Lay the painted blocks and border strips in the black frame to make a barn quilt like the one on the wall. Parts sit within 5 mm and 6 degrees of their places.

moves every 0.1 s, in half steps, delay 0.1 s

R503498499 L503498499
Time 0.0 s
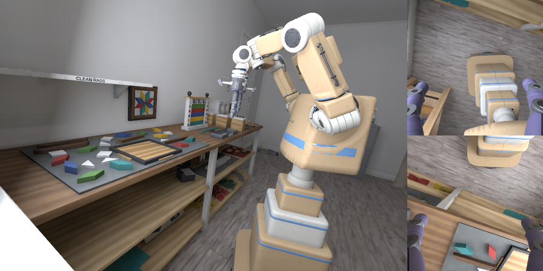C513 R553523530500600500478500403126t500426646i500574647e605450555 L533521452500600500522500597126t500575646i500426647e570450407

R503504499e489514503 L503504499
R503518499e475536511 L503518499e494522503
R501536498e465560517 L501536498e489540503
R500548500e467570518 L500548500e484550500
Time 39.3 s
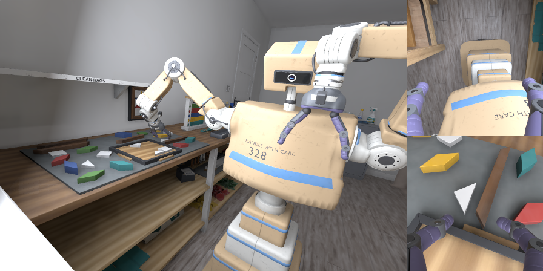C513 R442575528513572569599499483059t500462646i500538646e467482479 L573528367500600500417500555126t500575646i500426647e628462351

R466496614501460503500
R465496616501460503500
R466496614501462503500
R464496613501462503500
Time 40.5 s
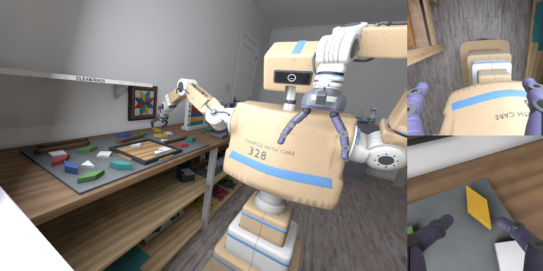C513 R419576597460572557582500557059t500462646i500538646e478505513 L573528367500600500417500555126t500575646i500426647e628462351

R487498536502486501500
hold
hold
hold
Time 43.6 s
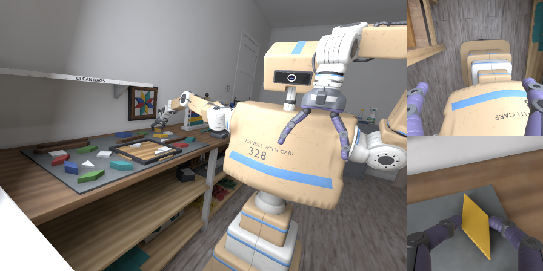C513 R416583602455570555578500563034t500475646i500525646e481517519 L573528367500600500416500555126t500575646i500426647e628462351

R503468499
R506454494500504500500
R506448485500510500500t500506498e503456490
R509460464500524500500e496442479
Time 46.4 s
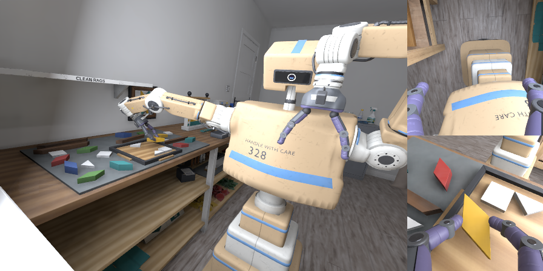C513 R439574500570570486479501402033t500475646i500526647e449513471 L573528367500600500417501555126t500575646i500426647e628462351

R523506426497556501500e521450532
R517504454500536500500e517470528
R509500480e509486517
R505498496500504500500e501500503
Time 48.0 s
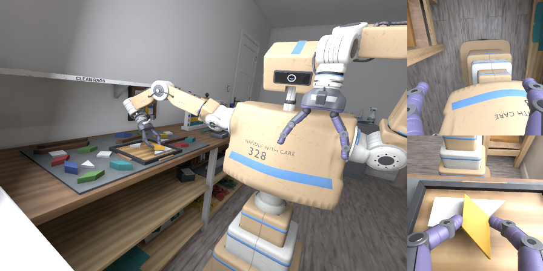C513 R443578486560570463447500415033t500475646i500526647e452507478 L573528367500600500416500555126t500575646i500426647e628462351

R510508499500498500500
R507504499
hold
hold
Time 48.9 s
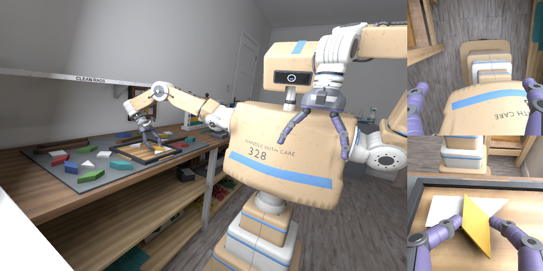C513 R444580486561570463448500415036t500474646i500526647e452507478 L573528367500600500417500555126t500575646i500426647e628462351

R498480499501498503500t500489500i500511500
R491472495502496505500t500485500i500514500
R473474483507488513500t500489500i500511500
R453484469510480519500
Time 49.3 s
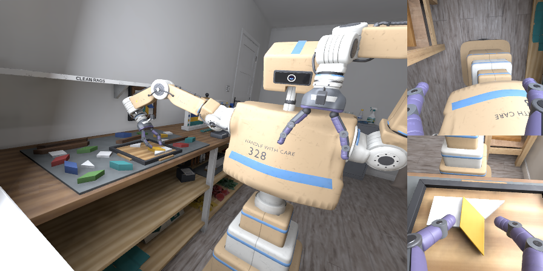C513 R441576485559574467451500413061t500460646i500539647e453504476 L573528367500600500416500555126t500575646i500426647e628462351

R430488458514470528500
R415490452514464536500
R409490446512462539500
R410492447509462542500
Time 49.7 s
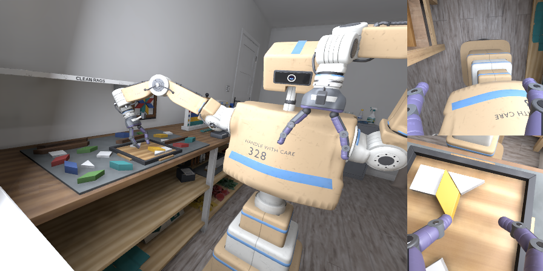C513 R424575476547588487473500404064t500459646i500540647e452500466 L573528367500600500417500555126t500575646i500426647e628462351

R408494448506460542500
R407496450505460544500
R407500450502462545500
R410504452498462545500
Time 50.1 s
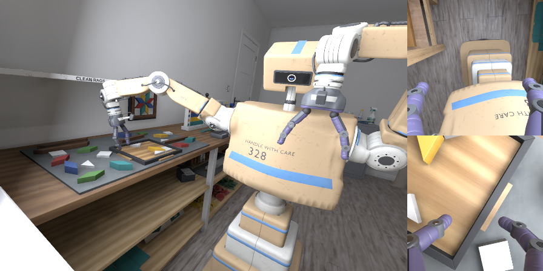C513 R404576465520598501502500400064t500459646i500540647e452499459 L573528367500600500417500555126t500575646i500426647e628462351

R428508461495468536500
R445506471495476529500
R469502485497488517500
R490498494498496508500
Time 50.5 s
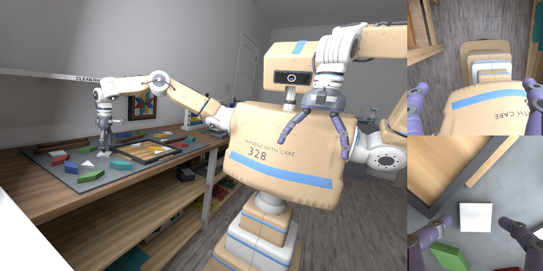C513 R391578458501600500519500402064t500459646i500540647e452499460 L573528367500600500416500555126t500575646i500426647e628462351

hold
hold
hold
hold
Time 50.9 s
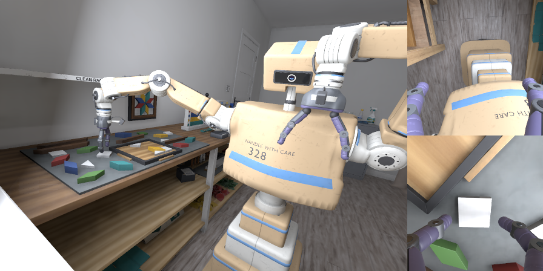C513 R391578458500600500519500402064t500459646i500540647e452499460 L573528367500600500416500555126t500575646i500426647e628462351

R503502504500498500500
R503510504
R503522502
R504528500
R503526502
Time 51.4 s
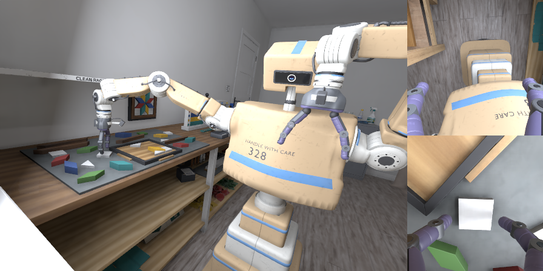C513 R391581459500600500520500402064t500459646i500540647e451501461 L573528367500600500416500555126t500575646i500426647e628462351

R503516502
R504506500
hold
hold
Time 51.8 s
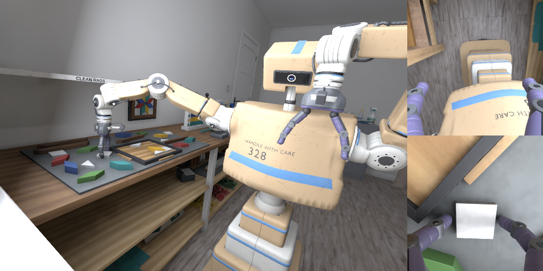C513 R391585459500600500520500402064t500459646i500540647e451502462 L573528367500600500416500555126t500575646i500426647e628462351

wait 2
Rt500505500i500495500
hold
Rt500505500
Rt500505500i500495500
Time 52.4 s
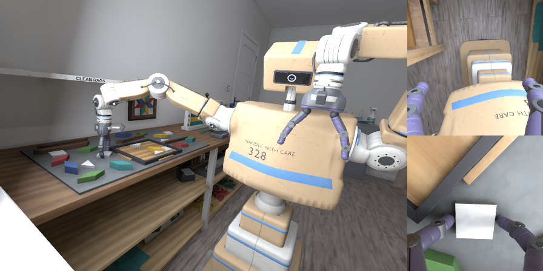C513 R391585459500600500520500402055t500465646i500537647e451502462 L573528367500600500416500555126t500575646i500426647e628462351

Rt500505500i500495500
Rt500505500i500495500
Rt500505500i500495500
Rt500502499i500495499
Rt500505498i500490498
hold
R503490502t500506499
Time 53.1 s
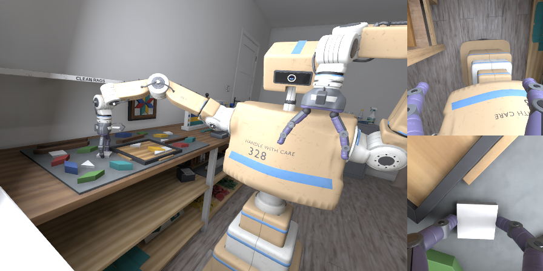C513 R391585459500600500520500402050t500468646i500535646e451502462 L573528367500600500417500555126t500575646i500426647e628462351

R503476502
R506460501500498500500
R512446500500496500500
R527450501500488500500
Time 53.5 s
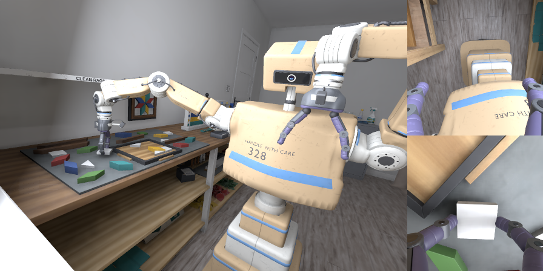C513 R391579459500600500521500402049t500468646i500535646e452499461 L573528367500600500416500555126t500575646i500426647e628462351

R548470504500478500500
R572486511500466500500
R592492515500456500500
R606494516500450500500
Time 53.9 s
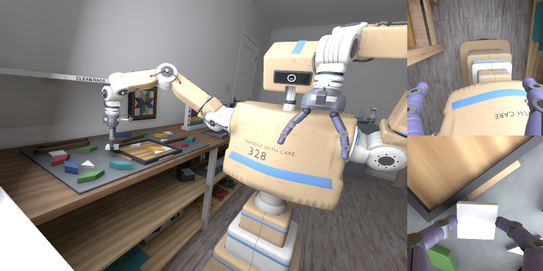C513 R404575461500600499543500410049t500468646i500535646e460488473 L573528367501600500417501555126t500575646i500426647e628462351

R609496514501448498500
R609498514501446498500
R608500515501448498500
R601504513501452498500
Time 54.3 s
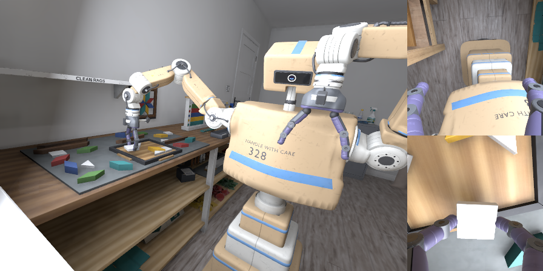C513 R426575464499600500573500431049t500468646i500535646e473481489 L573528367501600500416501555126t500575646i500426647e628462351

R584504510499460497500e538494542
R555502508499474497500e520504530
R526500503501488498500
hold
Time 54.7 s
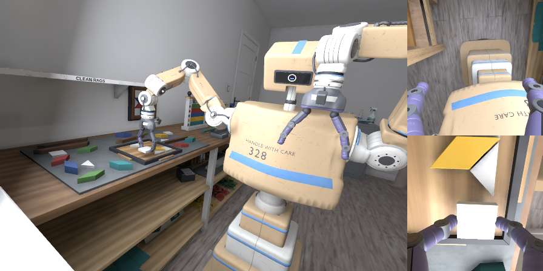C513 R438576465500600500585500448049t500468646i500535646e479481495 L573528367500600500416500555126t500575646i500426647e628462351

hold
hold
R501500503
R497508505
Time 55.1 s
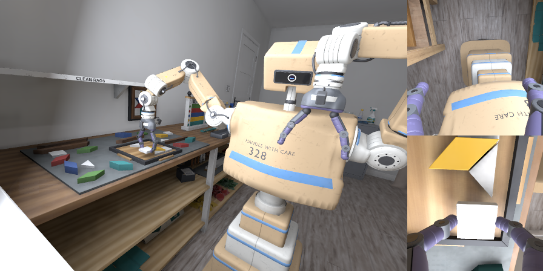C513 R438576465500600500585500448049t500468646i500535646e479481495 L573528367500600500417500555126t500575646i500426647e628462351

R498520503
R502526501
R503524499
R502516501
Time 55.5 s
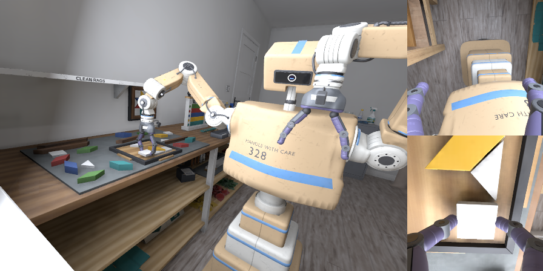C513 R437582465500600500585500447049t500468646i500535646e476483495 L573528367500600500417500555126t500575646i500426647e628462351

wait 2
R503496499
hold
Rt500504499i500493499
Rt500501500i500498500
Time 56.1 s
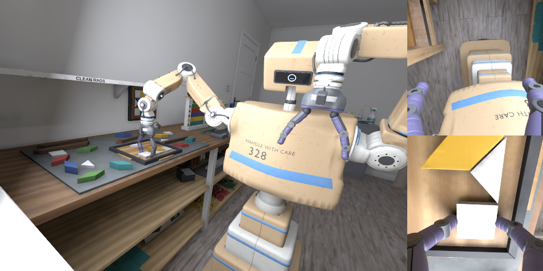C513 R437583465500600500585500447050t500468646i500535646e475484496 L573528367500600500416500555126t500575646i500426647e628462351

R503494502t500499500i500501500
Rt500497500i500503500
R502490501t500495500i500505500
R502482501t500491500i500507500
R503474502t500494500i500503500
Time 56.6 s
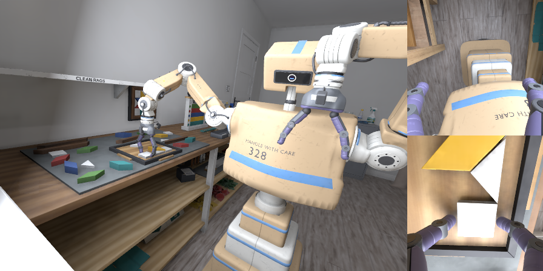C513 R437581466500600500585500447060t500463646i500539647e476483496 L573528367500600500417500555126t500575646i500426647e628462351

R503470506501498498500
R502468517501494498500
R502476540504488497500
R503488568506480497500e513504517
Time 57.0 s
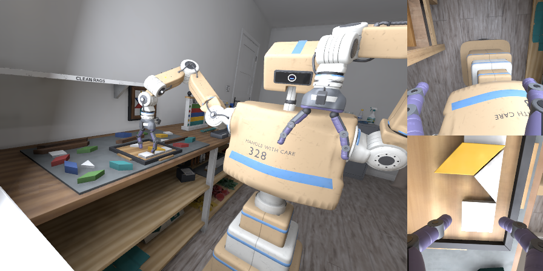C513 R437576469501600501587499451064t500459646i500541646e480480496 L573528367500600500417500555126t500575646i500426647e628462351

R504494599512472495500e516506520
R504496619515466494500e516508525
R505494629516464495500e519502520
R506494627516462495500
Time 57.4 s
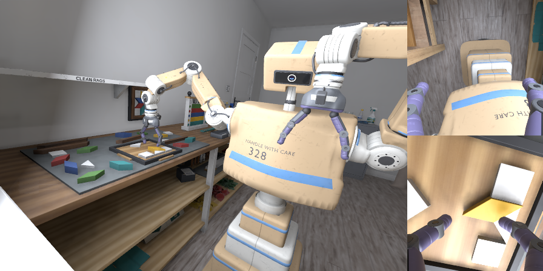C513 R438575492504599510596499472064t500459646i500541646e484482501 L573528367500600500416500555126t500575646i500426647e628462351

R507494630517462498500
R507496630517462498500
R507496635518462501500
R506496632518462501500
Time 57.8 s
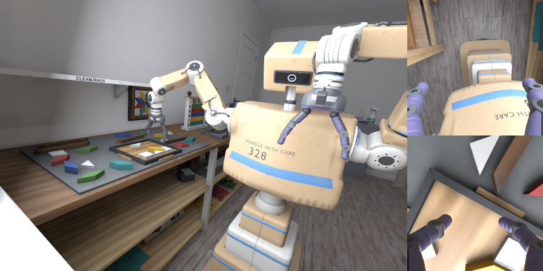C513 R439575520501598521600499498064t500459646i500541646e488480503 L573528367500600500416500555126t500575646i500426647e628462351

R505496629517462503500
R507498630519460504500
R508498628518462505500
R506498632518462505500
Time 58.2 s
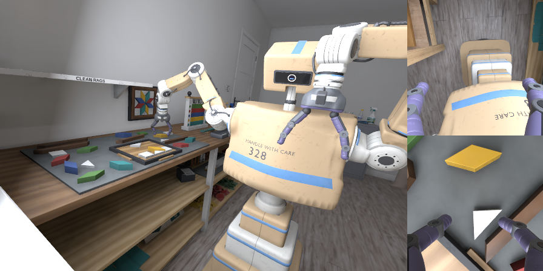C513 R440575547493595531597499525064t500459646i500541646e492482507 L573528367500600500416500555126t500575646i500426647e628462351

R506498632517462507500
R508500633516462509500
R507504630516462509500
R507506630516462509500
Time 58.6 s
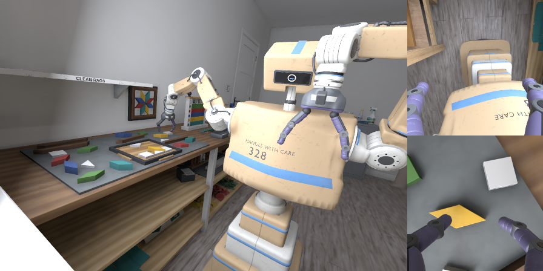C513 R441576574479591537587500550064t500459646i500541646e495489514 L573528367500600500416500555126t500575646i500426647e628462351

R505508609513468510500
R505508581511476509500
R503504543508486507500
hold
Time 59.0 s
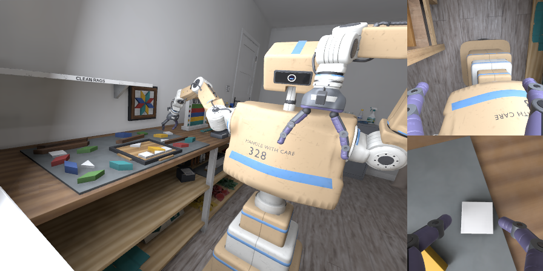C513 R441578592468587538576499565064t500459646i500541646e497499520 L573528367500600500416500555126t500575646i500426647e628462351

hold
hold
R500498500
hold
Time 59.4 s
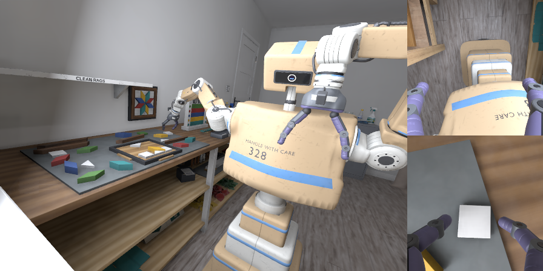C513 R441578592468586539576499565064t500459646i500541646e497499520 L573528367500600500417500555126t500575646i500426647e628462351

R500500500
R500504500
R502514501
R503526499
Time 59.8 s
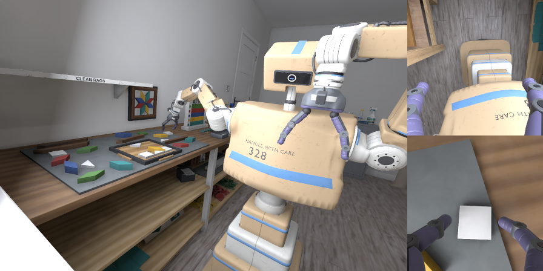C513 R441580592468586538576500565064t500459646i500541646e497500521 L573528367500600500417500555126t500575646i500426647e628462351

R503528499
R501522498
R502512501
hold
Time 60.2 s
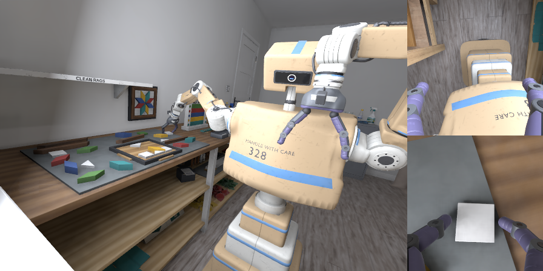C513 R441585592468586539576500565064t500459646i500541646e497503522 L573528367500600500416500555126t500575646i500426647e628462351

R503498499
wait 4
R501496498
hold
hold
hold
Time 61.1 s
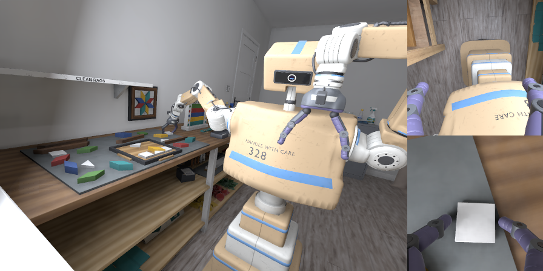C513 R441585592468586539576500565064t500459646i500541646e497503522 L573528367500600500416500555126t500575646i500426647e628462351

Rt500505500i500495500
hold
Rt500505500i500495500
Rt500505500i500495500
Rt500505500i500495500
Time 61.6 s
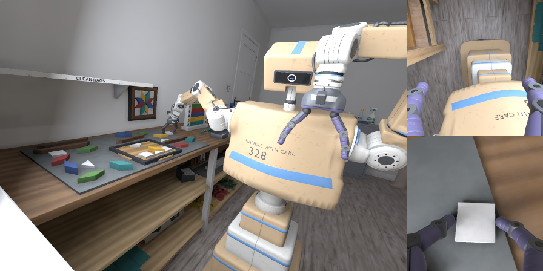C513 R441585592468586539576500565054t500465646i500536647e497503522 L573528367500600500417500555126t500575646i500426647e628462351

Rt500505500i500495500
Rt500501500i500498500
Rt500504499i500492499
R503490499t500505499i500491498
R500476500t500506499i500490498
R500462496500502500500t500506499
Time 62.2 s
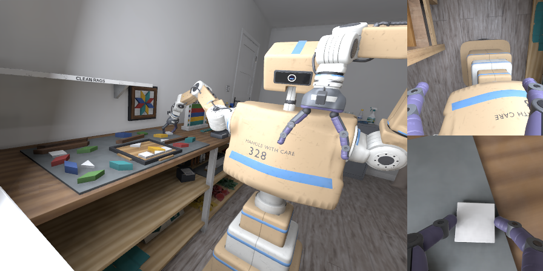C513 R441584592468586539576500565050t500467646i500533646e497502521 L573528367500600500416500555126t500575646i500426647e628462351

R500450491500504500500
R498454471500512500500
R493470448500522500500
R486488419500536500500
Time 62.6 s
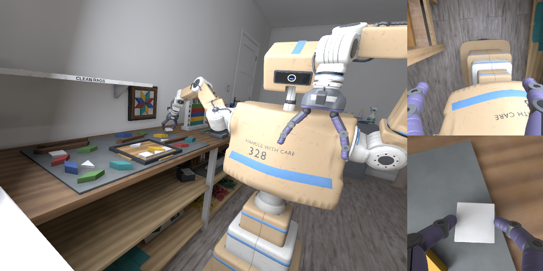C513 R440576588470586541580499560049t500467646i500533646e496493517 L573528367500600500416501555126t500575646i500426647e628462351

R481494395498546499500
R477496377498554499500
R478496373500556500500
R478496375500556500500
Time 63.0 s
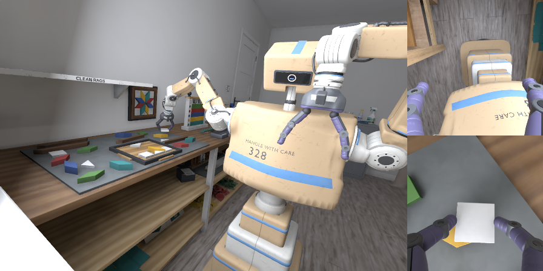C513 R436575566485586548595499530049t500467646i500533646e487485507 L573528367500600500416501555126t500575646i500426647e628462351

R478498375498556499500
R478500373497558501500e425518451
R477500377497556501500e425526446
R478502375498556499500e419524424
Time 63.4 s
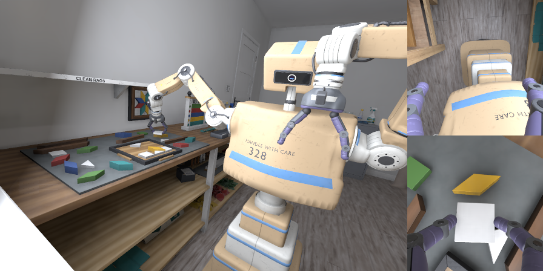C513 R431574540504586550600500491049t500467646i500533646e473487496 L573528367500600500417501555126t500575646i500426647e628462351

R478508375498556499500e419524404
R481512384498554499500e429526402
R487516410497542501500e447528422
R490512440497528501500e467524449
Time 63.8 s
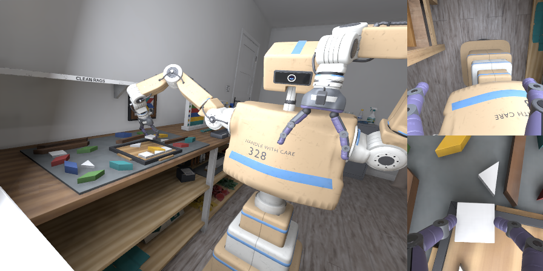C513 R427576516523586546589500455049t500467646i500533646e460491478 L573528366500600500416500555126t500575646i500426647e628462351

R497506473497514501500e482516474
R501498494
hold
hold
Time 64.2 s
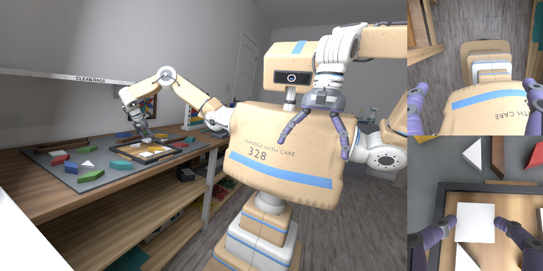C513 R426578510527586543585500447049t500467646i500533646e458492475 L573528367500600500417500555126t500575646i500426647e628462351

hold
R502504501
R502510501498498499500
R502514501
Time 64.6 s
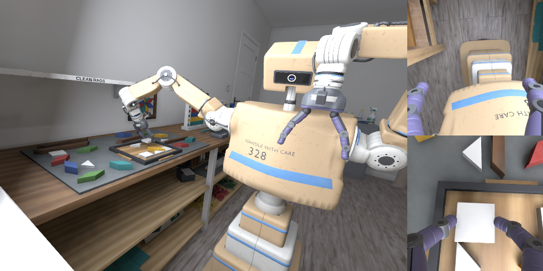C513 R426579510527586542585499448049t500467646i500533646e458493475 L573528367500600500416500555126t500575646i500426647e628462351

R502514501
R504512500
R504508500
hold
